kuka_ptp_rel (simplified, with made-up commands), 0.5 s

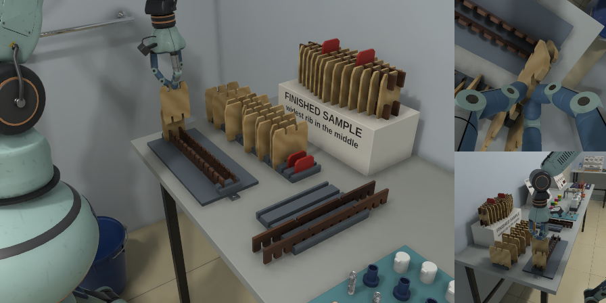R joints -15 16 111 -5 46 -57, 416 104 187, -1 -3 -100, 26 97 -3, 1, tips 0 -11 146, 6 5 145, -4 5 145. Torso joints 267. Base. Camera -193 -730 579, 59 62 -52, 70 -71 -5

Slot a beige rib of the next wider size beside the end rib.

PTP_REL {A1 -0.17, A2 1.44, A3 1.76, A4 -0.32, A5 -3.19, A6 0.59}
GRIP(15.7)
